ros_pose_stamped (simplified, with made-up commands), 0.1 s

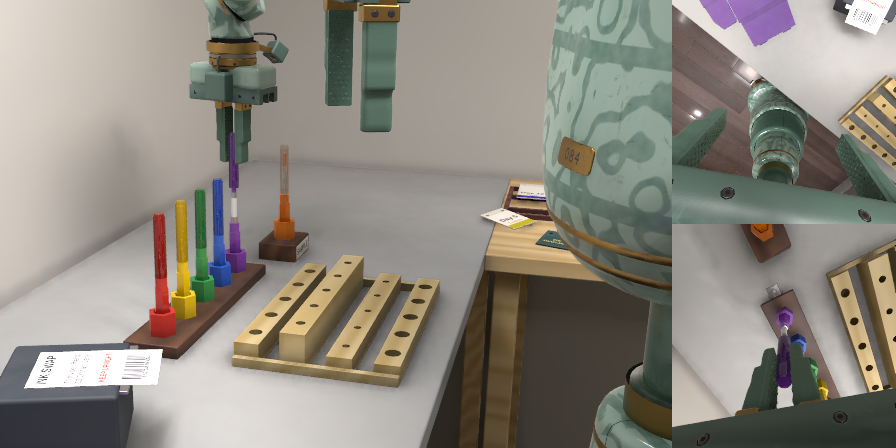R 383 -528 983, 0 0 -100, -78 63 0, 13. L 350 49 1139, 0 0 -100, 0 -100 0, 110. Base. Camera 506 709 1238, -20 -94 -28, -98 21 2
right_pose: {position: {x: 0.3833, y: -0.5276, z: 0.9830}, orientation: {x: 0.432, y: -0.902, z: 0.001, w: 0.000}}
right_gripper: {position: 0.0132}
left_pose: {position: {x: 0.3502, y: 0.0491, z: 1.1389}, orientation: {x: -1.000, y: 0.000, z: 0.000, w: 0.000}}
left_gripper: {position: 0.1100}
base: {forward: 0.0000, left: 0.0000, turn_left: 0.000}

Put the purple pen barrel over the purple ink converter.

right_pose: {position: {x: 0.3830, y: -0.5270, z: 0.9625}, orientation: {x: 0.432, y: -0.902, z: 0.002, w: 0.000}}
right_gripper: {position: 0.0091}
left_pose: {position: {x: 0.3502, y: 0.0492, z: 1.1388}, orientation: {x: -1.000, y: 0.000, z: 0.000, w: 0.000}}
base: {forward: -0.0001, left: 0.0000, turn_left: 0.000}
